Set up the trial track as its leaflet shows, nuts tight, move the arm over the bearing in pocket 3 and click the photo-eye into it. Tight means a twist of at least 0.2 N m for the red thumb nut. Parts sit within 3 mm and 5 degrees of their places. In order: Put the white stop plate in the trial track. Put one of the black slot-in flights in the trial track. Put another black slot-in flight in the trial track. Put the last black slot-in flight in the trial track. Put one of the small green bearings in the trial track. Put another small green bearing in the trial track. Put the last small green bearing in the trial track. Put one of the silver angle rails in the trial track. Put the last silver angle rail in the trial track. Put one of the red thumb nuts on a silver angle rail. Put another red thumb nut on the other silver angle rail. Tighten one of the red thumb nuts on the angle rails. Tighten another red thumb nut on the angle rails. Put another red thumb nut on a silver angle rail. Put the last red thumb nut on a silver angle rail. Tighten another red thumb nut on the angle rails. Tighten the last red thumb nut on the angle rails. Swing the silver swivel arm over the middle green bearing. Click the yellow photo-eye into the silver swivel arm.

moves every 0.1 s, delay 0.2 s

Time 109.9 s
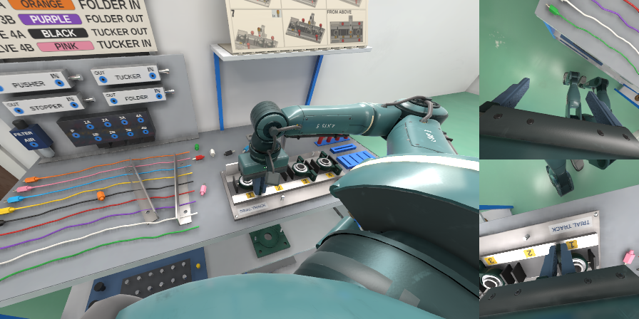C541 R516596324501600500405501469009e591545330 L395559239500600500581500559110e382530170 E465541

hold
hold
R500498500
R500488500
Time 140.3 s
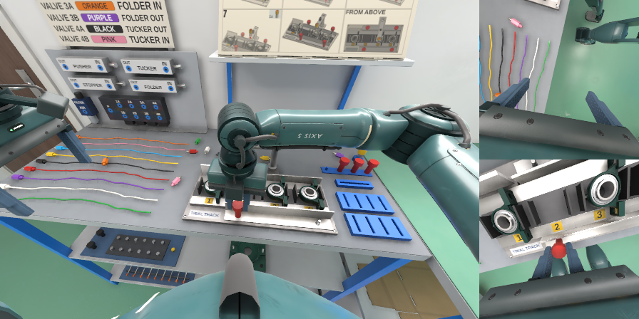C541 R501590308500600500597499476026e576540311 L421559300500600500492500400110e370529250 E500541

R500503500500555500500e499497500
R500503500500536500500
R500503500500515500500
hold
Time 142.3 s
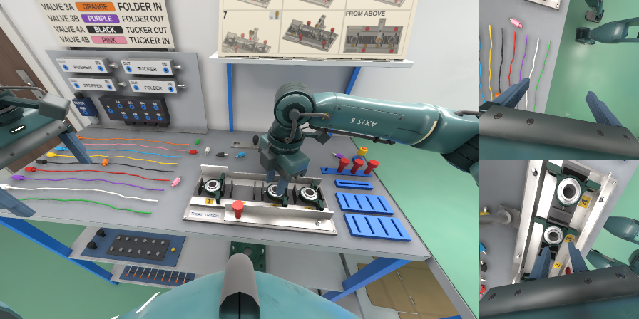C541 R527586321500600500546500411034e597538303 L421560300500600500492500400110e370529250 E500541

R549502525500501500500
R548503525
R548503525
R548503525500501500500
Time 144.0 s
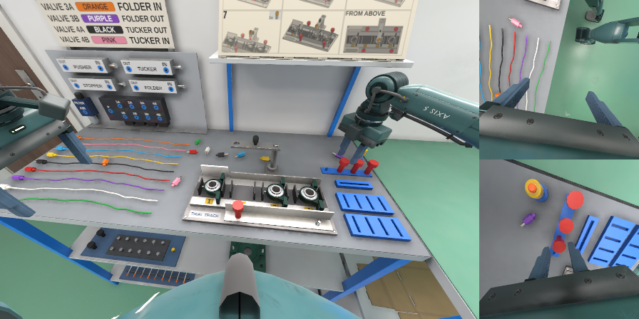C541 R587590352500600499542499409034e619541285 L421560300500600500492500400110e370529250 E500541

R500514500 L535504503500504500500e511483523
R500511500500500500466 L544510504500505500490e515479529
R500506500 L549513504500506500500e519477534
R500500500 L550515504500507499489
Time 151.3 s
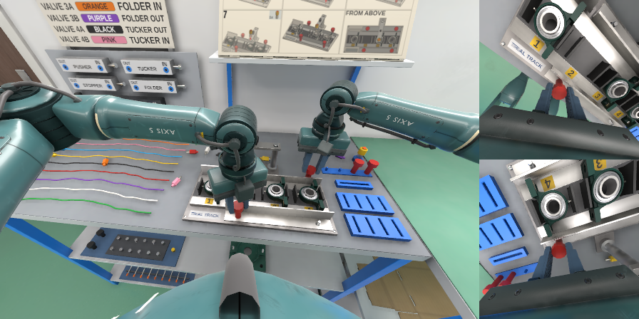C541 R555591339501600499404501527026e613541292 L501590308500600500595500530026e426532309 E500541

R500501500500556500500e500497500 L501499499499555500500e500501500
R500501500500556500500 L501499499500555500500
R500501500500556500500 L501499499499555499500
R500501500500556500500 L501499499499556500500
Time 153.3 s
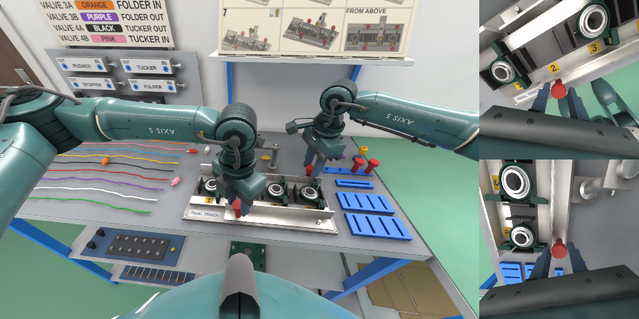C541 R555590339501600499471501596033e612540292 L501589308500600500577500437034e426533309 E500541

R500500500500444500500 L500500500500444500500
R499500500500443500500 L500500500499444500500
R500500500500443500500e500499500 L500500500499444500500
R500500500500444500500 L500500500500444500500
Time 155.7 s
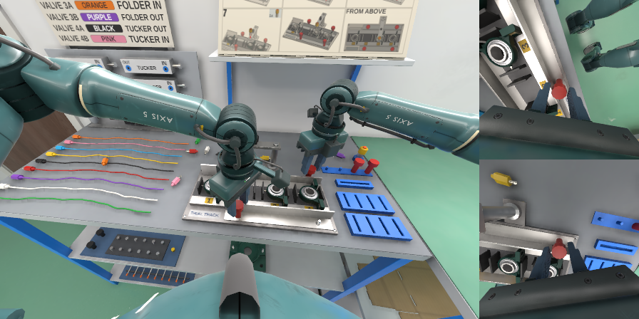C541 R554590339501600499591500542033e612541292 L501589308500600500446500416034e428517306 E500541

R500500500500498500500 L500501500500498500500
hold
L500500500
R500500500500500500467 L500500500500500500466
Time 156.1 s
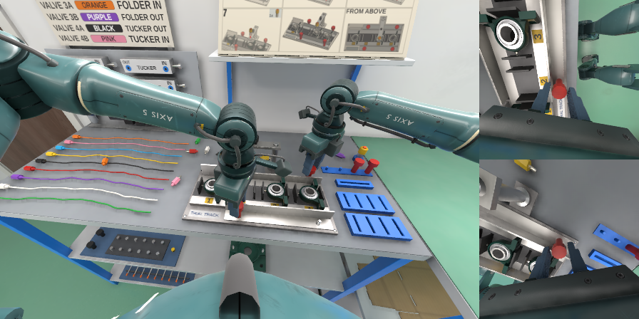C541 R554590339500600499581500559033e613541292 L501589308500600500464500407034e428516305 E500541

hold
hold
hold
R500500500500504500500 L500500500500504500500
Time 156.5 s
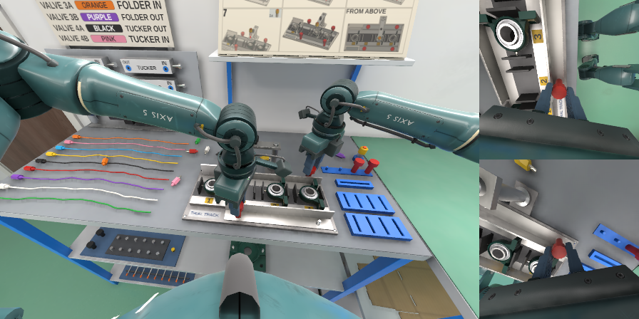C541 R554590339500600499581500559026e613541292 L501589308500600500464500407026e429515305 E500541

R500500500500523500500 L500500500500523500500
R500500500500543500500 L500500500500543500500
R500500500500553500500 L500500500500553500500
R500500500500556500500 L500500500500556500500
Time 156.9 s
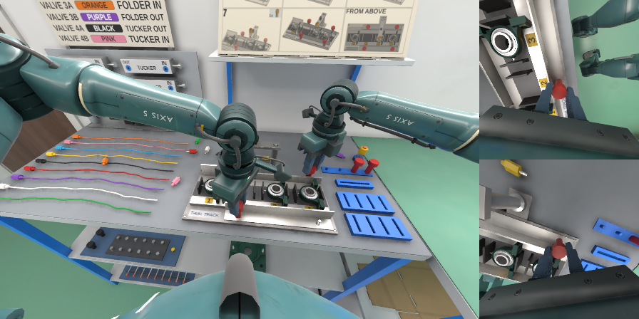C541 R554590339500600499591500540026e613541292 L501589308500600500445500417026e428516306 E500541

R500500500500556500500e500497501 L500500500500556500500
R500500500500556500500 L500500500500556500500
R500500500500556500500 L500500500500556499500
R500500500500556500500 L500499500500556499500
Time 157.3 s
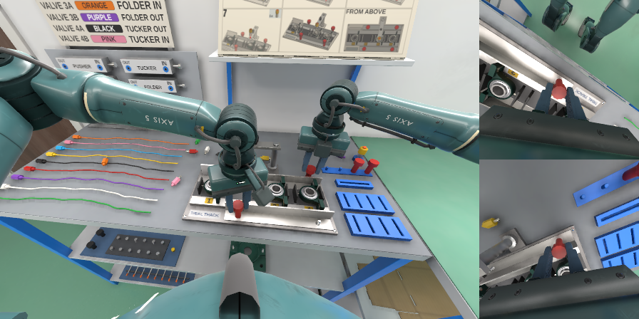C541 R555591339501600499593499462026e612541292 L501589308500600500402500482026e428521307 E500541

R499499500500556500500 L501499500500556499500e499506501
R499499500500556500500 L501499500500556499500
R499499500500556500500 L501499500500556499500
R499499500500556500500e500497501 L501499500500556499500
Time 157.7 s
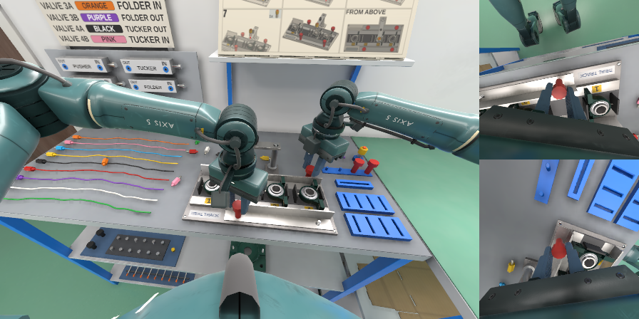C541 R555591339501600499537499407026e612541292 L501589308499600500419500559026e427524307 E500541

R499499500500556500500 L501499500500556499500
R499499500500556500500 L501499500500556499500
R499499500500556500500 L501499500500556499500
R499499501500556500500 L501499500499557499500
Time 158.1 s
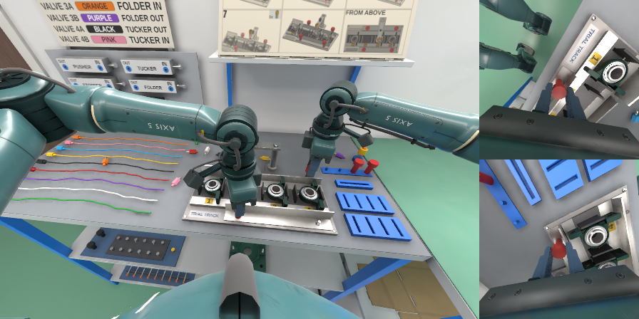C541 R555591339501600499459500409026e613541292 L501590308499600500486500599026e427527308 E500541

R499499501500556500500e500497500 L501499499499556499500e499505500
R499499501500556500500 L501499499499556499500
R500499501500556500500 L501499499499556499500
R500499501500556500500 L501499499499556499500
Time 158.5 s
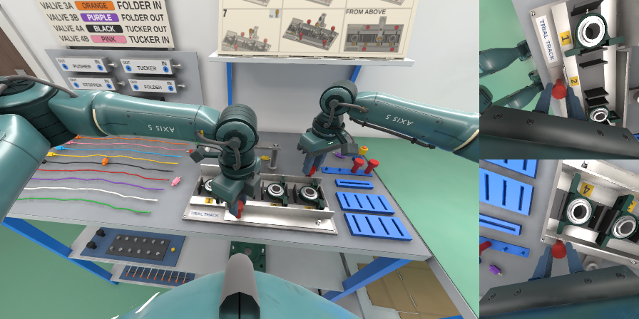C541 R555590339501600499406501467026e612540292 L501589308499600500562500579026e426529308 E500541

R500499501500557500500 L501499499499556499500
R500499501500557500500 L501499499499556500500e500503501
R500499501500556500500 L501499499500556500500
R500499501500556500500 L501499499500556500500
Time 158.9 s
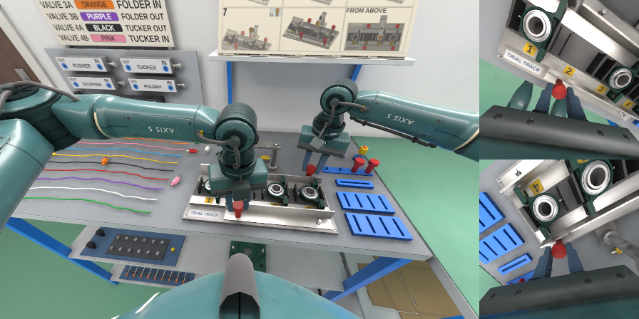C541 R555590339501600499411501546026e612540292 L501589308500600500600500510026e426532309 E500541

R500499501500556500500 L501499499499556500500
R500499501500557500500 L500499499499557500500
R500499501500556500500 L500499499500557500500
R500499500500553499500e500496500 L500499499500553500500e500502500
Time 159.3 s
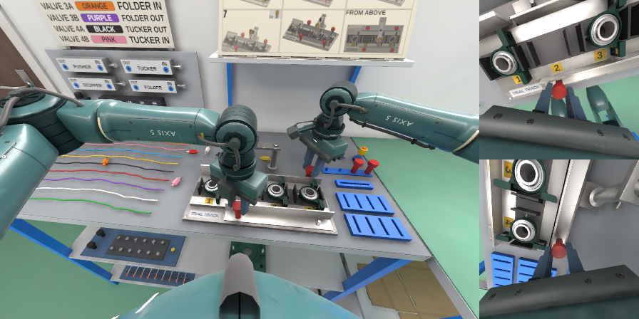C541 R554591339500600499471501596026e613541292 L501590308500600500576500435026e426534309 E500541

R500499500500533499500 L501499499499533500500
R500499500500513500500
L500499499500502499500
hold
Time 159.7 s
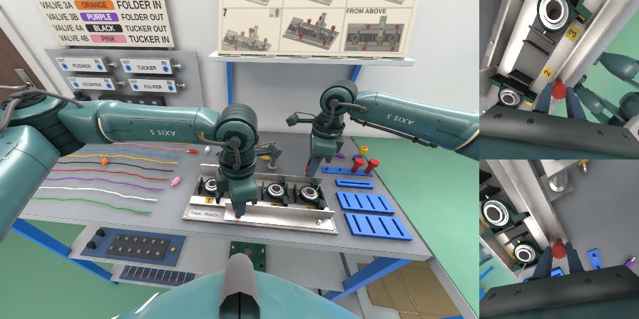C541 R554591339501600499530501595026e613540292 L501589308500600500526500403026e426535309 E500541

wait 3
R500498500
hold
hold
R500498500500500500515 L501499499499500500514
R500498500500500500507 L500499499499500500507
L500499500
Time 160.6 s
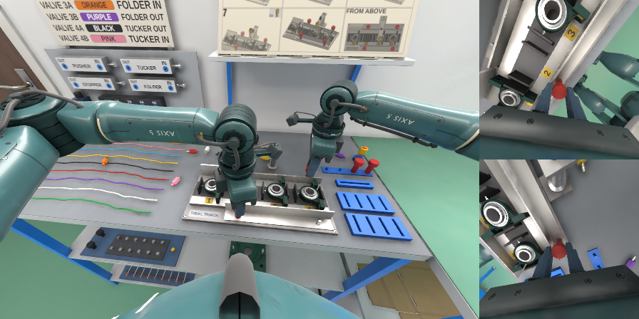C541 R554591339500600499531501595026e613540292 L501589308500600500525500403026e426535309 E500541

hold
R500500500500488500500 L500500501500488500500
R500500500500467500500 L500500500500466500500
R500500500500451500500 L500500500500450500500
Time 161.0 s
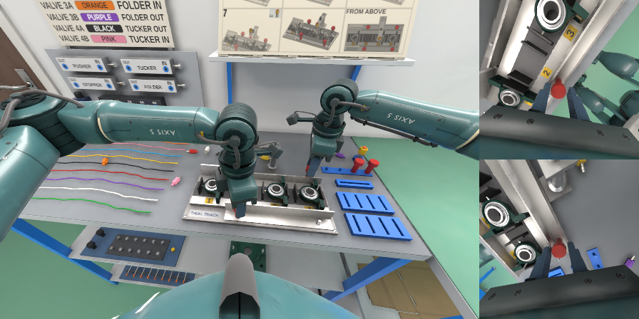C541 R554590339500600499531501595033e613540292 L501589308500600499525499403033e426535309 E500541

R500500500500445500500 L500500500500445501500e500494500
R500500500500444500500 L500500500500444501500
R500500500500443500500 L500500500500444500500
R500501500500443500500 L500501500500444500500
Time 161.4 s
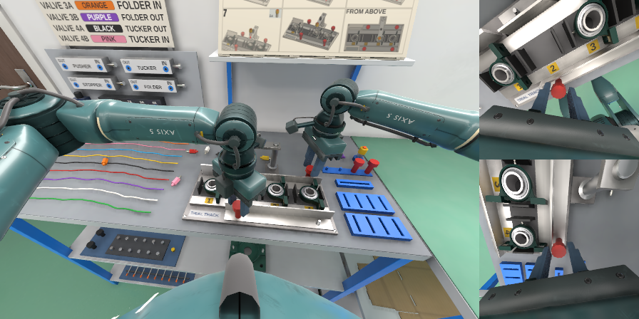C541 R554590339500600499471501596033e612540292 L501589308500600500576500435033e426534309 E500541

R500500500500444500500 L499500500500444500500e501494499
R500500500500444500500 L500500500500444500500
R500499500500444500500 L500499500500444500500
R500500500500444500500e501498498 L500499500500444500500
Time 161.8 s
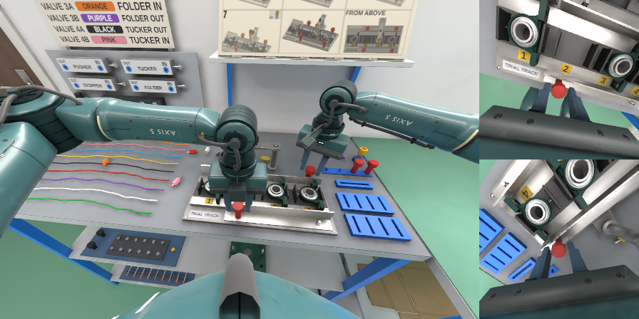C541 R554591339501600499411501545033e612541292 L501590308500600500600500510033e426532309 E500541

R500500500500444500500 L500500500500443500500e500493499
R500500500500444500500 L500500500500443500500
R500500500500444501500 L500500500500444500500
R500500500500444501500 L500500500500445500500
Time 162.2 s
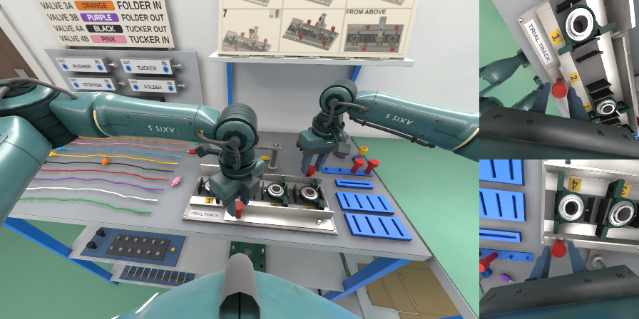C541 R554590339501600499406501466033e612540292 L501589308500600500561500579033e426530308 E500541

R500500500500445500500 L500500500500445500500e500493499
R500500500500444500500 L500500500500444500500
R500500500500444500500 L500500500500444500500
R501500500500444500500 L500500500500444500500e501491498
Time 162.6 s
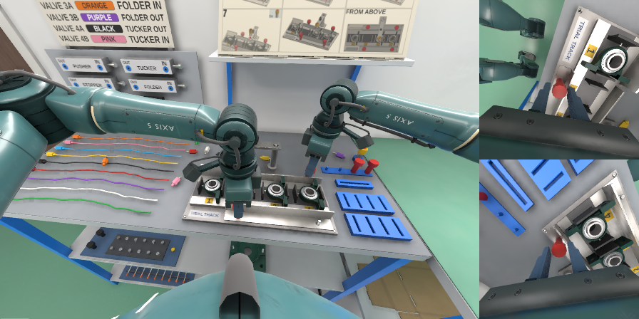C541 R554590339501600499459499409033e612541292 L501589308500600500486500599033e427527308 E500541

R500500500500444500500e500498500 L500500500500444500500
R500500500500444500500 L500500500500444500500
R500500500500445500500 L500500500500445500500
R500500500500444500500 L500500500500444500500
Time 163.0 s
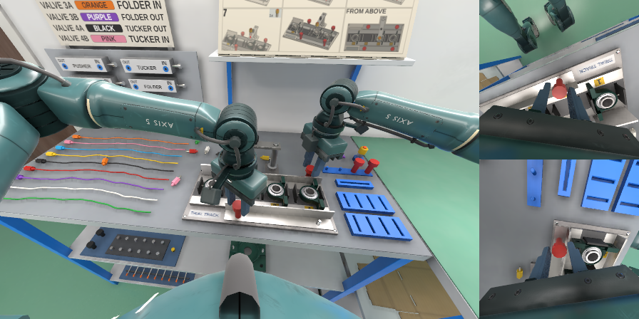C541 R554590339501600499538499407033e612541292 L501589308500600500418500558033e427524307 E500541

R500500500500443500500 L500499500499443500500
R500500500500444500500 L500500500499444500500
R500500500500444500500 L500500501500444500500e502489497
R500500500500445500500e500498500 L500500500500445500500
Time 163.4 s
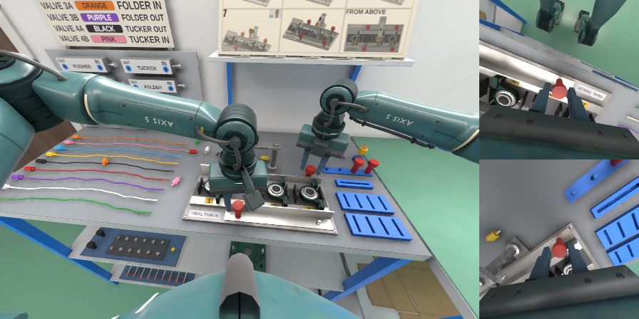C541 R554590339501600499593499463033e612541292 L501589308500600500402500481033e427521307 E500541

R500500499500444500500 L500500500500444501500
R500499500500456500500 L500500500500456501500
R500500500500478500500 L500500500500478500500
hold
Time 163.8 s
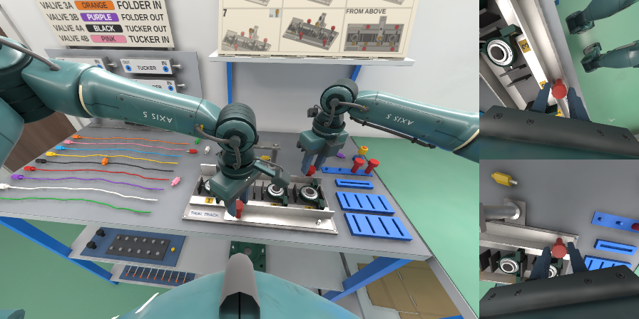C541 R554590339501600500591500542033e613541292 L501589308500600500446500416033e428517306 E500541

R500500500500499500500
R500500500
hold
R500500500500501500467 L500500500500500500467
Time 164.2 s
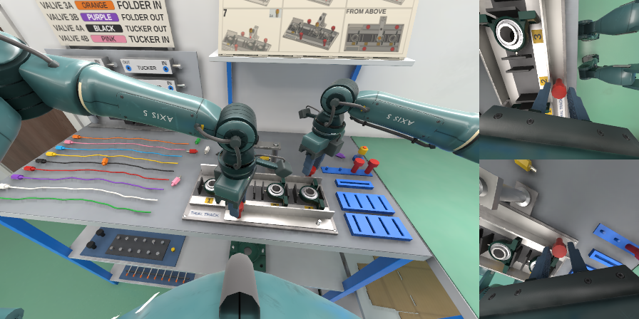C541 R554590339500600499581500559033e613541292 L501589308500600500463500407033e429516306 E500541

hold
hold
hold
R500500500500512500500 L500500500500512500500
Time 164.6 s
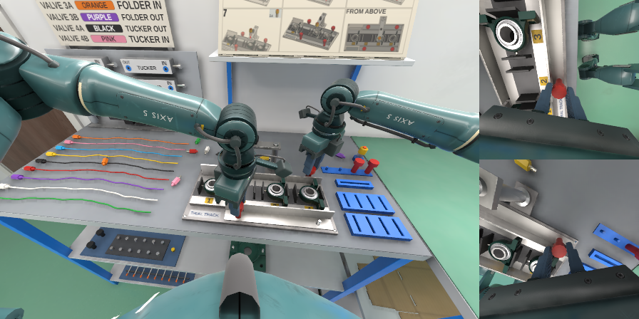C541 R554590339500600499581500559026e613541292 L501589308500600500463500407026e429516306 E500541

R500500500500533500500 L500500500500533500500
R500500500500549500500 L500500500500550500500
R500500500499555500500e500498501 L500500500500555500500
R500500500499556500500 L500500500500556500500
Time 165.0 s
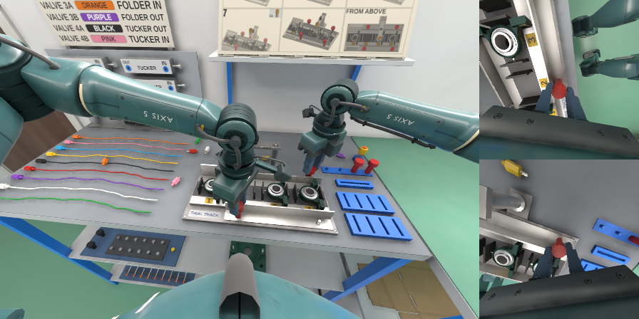C541 R554590339500600499592500540026e613541292 L501589308500600500444500417026e428517306 E500541

R499500500500556500500 L500500500500555500500
R499500500500556500500 L500500500500555499500
R499500500500556500500 L500500500500556499500
R499500500500556500500 L501499500500557500500
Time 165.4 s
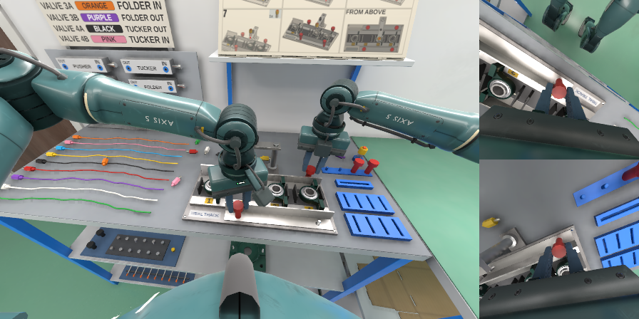C541 R555590339501600499593499463026e612541292 L501589308500600500402500481026e427521307 E500541

R499500500500556500500e500497500 L501499500500557499500e499506501
R499500500500556500500 L501499500500556499500
R499500500500556500500 L501499500500556499500
R499500500500556500500 L501499500500556499500
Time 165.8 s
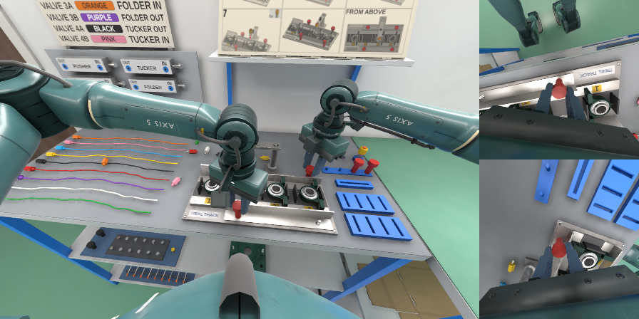C541 R555590339501600499537499407026e613541292 L501589308500600500419500559026e427525308 E500541

R499500500500556500500 L501499500500556499500
R499500500500556500500 L501499500500556499500
R499500500500556500500e499497501 L501499500500556499500e499503500
R499500500500556500500 L501499500499556499500
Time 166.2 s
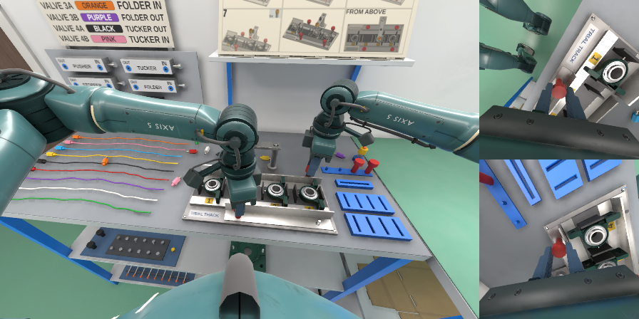C541 R555590339501600499458500409026e613541292 L501589308499600500486500599026e427528308 E500541

R499500500500557500500 L501499499499557499500
R499500500500556500500 L501499499499556499500
R499499500500556500500 L501499499499556499500
R499499500500555500500 L501499499499555499500
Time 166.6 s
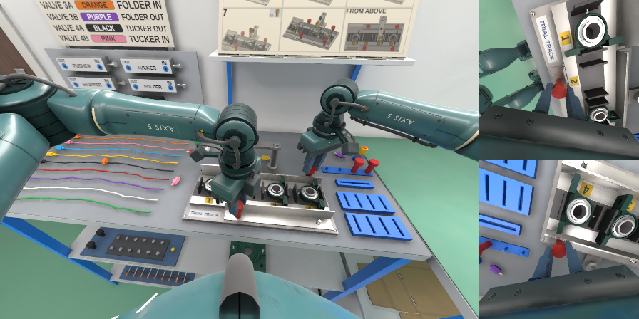C541 R555590339501600499405501467026e613540292 L501589308500600500562500578026e426529308 E500541

R499499500500555500500e500498500 L501499499500556500500
R500499500500556500500 L501499499500556500500
R500499500500556500500 L501499499500556500500
R500499500500557500500 L501499499500557500500
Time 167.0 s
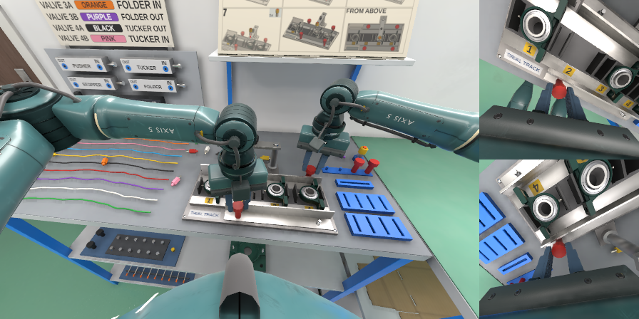C541 R554591339501600499411501546026e612541292 L501589308500600500600500509026e426532309 E500541

R500499500500556500500 L501499499500556500500
R500499500500556500500e500496500 L500499499500556500500e502502500
R500499500500556500500 L500499499500557500500
R500499500500545500500 L500499499500545500500
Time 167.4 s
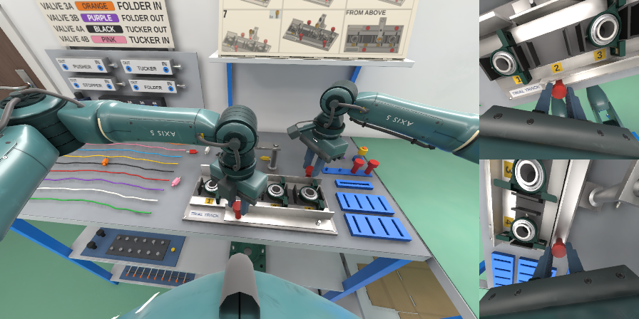C541 R555591339501600499471501596026e613541292 L501590308500600500576500435026e426535309 E500541

R500499500500523500500 L500499499500522500500
hold
L500499499499501500500
hold
